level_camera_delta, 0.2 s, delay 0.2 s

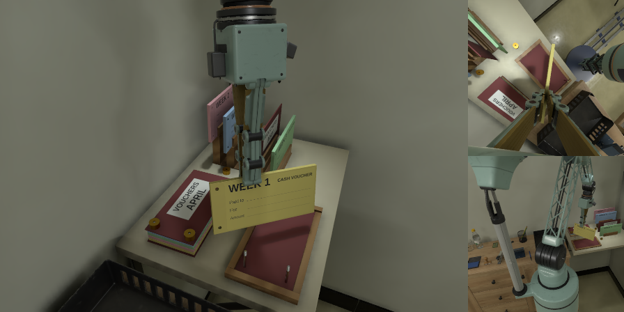R 31 332 438, 5 97 -22, 30 -23 -93, 7. Camera 510, 0 57 83, 100 -1 0

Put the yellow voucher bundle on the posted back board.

R554506469479569502493
